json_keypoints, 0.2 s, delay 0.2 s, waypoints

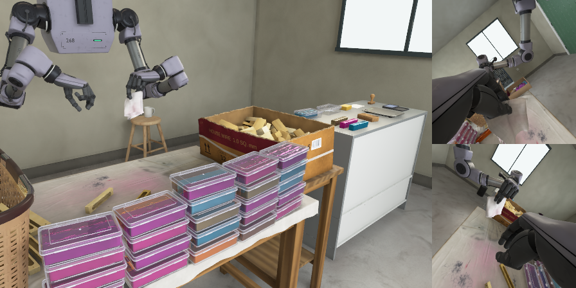R 460 -160 314, 3 20 -98, 17 96 20, 14, tips 15 32 124, 22 61 125, 5 61 125, -11 40 66, -27 37 60. L 410 52 324, -4 -50 -86, 8 86 -50, 0, tips 15 -37 126, 21 -52 126, 5 -49 127, -12 -43 56, -28 -40 51. Base. Camera 1687 -550 589, -73 61 -32, 63 77 2
{"right": {"points": [455.9, -184.6, 431.0, 457.2, -176.8, 310.0, 463.0, -143.9, 317.0], "thumb": [14.9, 32.1, 124.1], "index": [21.7, 61.4, 125.3], "middle": [5.0, 61.3, 124.8], "ring": [-11.3, 40.1, 66.3], "little": [-27.0, 37.2, 59.6]}, "left": {"points": [414.8, 112.3, 427.3, 410.9, 60.6, 318.6, 409.4, 43.4, 328.7], "thumb": [15.2, -36.6, 126.0], "index": [20.8, -51.6, 125.8], "middle": [5.0, -49.3, 126.9], "ring": [-11.8, -42.9, 55.9], "little": [-27.8, -40.2, 50.6]}, "base": [0.0, 0.0, 0.000]}

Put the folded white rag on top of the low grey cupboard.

{"right": {"points": [456.0, -183.5, 449.5, 457.3, -176.9, 328.4, 462.9, -143.8, 335.2], "thumb": [14.9, 32.4, 123.7], "index": [21.8, 60.5, 125.3], "middle": [5.0, 61.9, 124.8], "ring": [-11.5, 40.4, 65.8], "little": [-27.1, 37.1, 59.5]}, "left": {"points": [414.8, 112.3, 445.5, 410.8, 60.6, 336.9, 409.3, 43.4, 347.0], "thumb": [16.2, -55.3, 120.0], "index": [19.8, -43.9, 122.9], "middle": [5.0, -40.6, 122.5], "ring": [-11.6, -42.9, 55.8], "little": [-27.2, -38.7, 51.7]}, "base": [0.1, 0.0, 0.000]}
